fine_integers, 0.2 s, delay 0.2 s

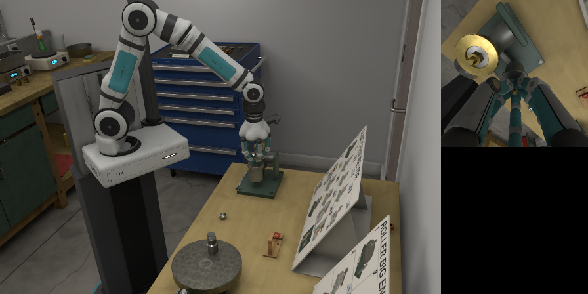R 336 379 129, -1 0 -100, 57 -82 0, 4, tips 0 -10 146, 9 -4 146, 7 7 146, -4 9 147, -10 -1 146. Base. Camera 1330 -375 831, -75 47 -46, 56 83 -7
33594,37904,12908,-29974,-9322,78,369,0,-954,14644,888,-426,14627,723,699,14638,-371,922,14651,-972,-66,14622,0,0,0

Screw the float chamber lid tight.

33605,37906,12907,-31355,-1991,-35,660,0,505,13691,-1010,715,13223,-1022,-628,13215,332,-1249,13207,1182,-184,13280,-2,1,0
